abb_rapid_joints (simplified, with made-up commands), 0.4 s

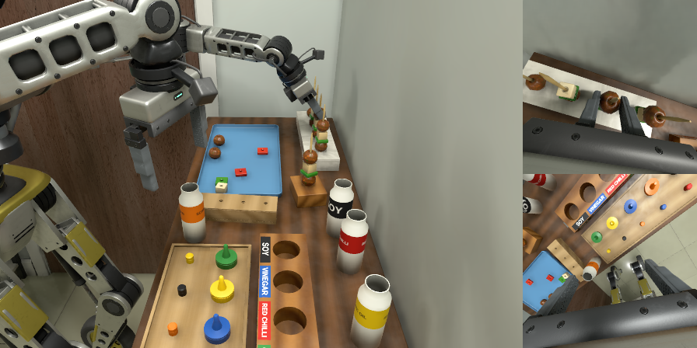R joints 112 25 -92 76 -70 97 -113, 497 -100 261, 1 9 -100, -24 -97 -9, 110. L joints 91 53 -95 61 -107 56 35, 646 466 116, 55 20 -81, 35 -94 0, 31. Torso joints 388. Base. Camera 743 -558 551, -21 82 -53, 97 25 0
T_ROB_R: MoveAbsJ [111.6,25.0,-91.7,76.1,-69.9,97.2,-113.0], v10, fine, tool0;
T_ROB_R: g_MoveTo 110.0;
T_ROB_L: MoveAbsJ [90.6,52.8,-94.6,61.2,-106.9,56.1,35.0], v10, fine, tool0;
T_ROB_L: g_MoveTo 30.9;
Set_torso [388.0];
Set_base [0.0,0.0,0.0];

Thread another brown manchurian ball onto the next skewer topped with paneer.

T_ROB_R: MoveAbsJ [111.6,24.9,-91.7,75.9,-69.9,97.3,-113.1], v10, fine, tool0;
T_ROB_L: MoveAbsJ [90.2,52.7,-94.6,60.7,-106.5,56.1,34.6], v10, fine, tool0;
T_ROB_L: g_MoveTo 44.8;
